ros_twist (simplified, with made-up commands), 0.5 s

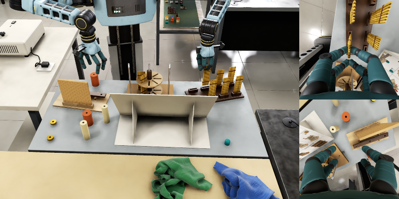R 403 -197 1062, 0 0 -100, -70 -72 0, 59, tips 19 -38 131, 19 38 131, -19 38 131, -19 -38 131. L 376 342 959, 0 0 -100, 100 3 0, 0, tips 19 8 130, 19 -8 131, -19 -5 130, -19 5 130. Base. Camera 1461 -152 1754, -74 15 -65, 20 98 -1

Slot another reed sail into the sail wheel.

right_twist: {linear: {x: 0.000, y: 0.000, z: 0.000}, angular: {x: 0.00, y: 0.00, z: 0.00}}
right_gripper: {position: 0.060}
right_thumb: {thumb_x: 0.000, thumb_y: 0.000, thumb_z: 0.000}
right_index: {index_x: 0.000, index_y: 0.000, index_z: 0.000}
right_middle: {middle_x: 0.000, middle_y: 0.000, middle_z: 0.000}
right_ring: {ring_x: 0.000, ring_y: 0.000, ring_z: 0.000}
left_twist: {linear: {x: -0.039, y: -0.207, z: 0.119}, angular: {x: 0.00, y: 0.00, z: -0.44}}
left_gripper: {position: 0.000}
left_thumb: {thumb_x: 0.000, thumb_y: 0.000, thumb_z: 0.000}
left_index: {index_x: 0.000, index_y: 0.000, index_z: 0.000}
left_middle: {middle_x: 0.000, middle_y: 0.000, middle_z: 0.000}
left_ring: {ring_x: 0.000, ring_y: 0.000, ring_z: 0.000}
cmd_vel: {linear: {x: 0.000, y: 0.000}, angular: {z: 0.000}}
